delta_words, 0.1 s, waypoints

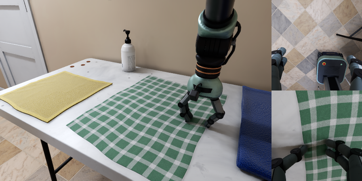R 182 323 416, 0 100 1, -80 -1 60, 38, tips 0 -29 144, 12 27 145, -12 27 145. L -826 270 529, 0 100 0, 97 0 25, 126, tips 0 75 145, 12 -74 147, -12 -74 147. Camera 1078, -1 47 88, 100 2 0

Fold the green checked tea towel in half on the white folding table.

R left 4 down 6 away 1 tipleft 1 close 18t500510499i500492500m500492500 L right 1 away 1 tipaway 0
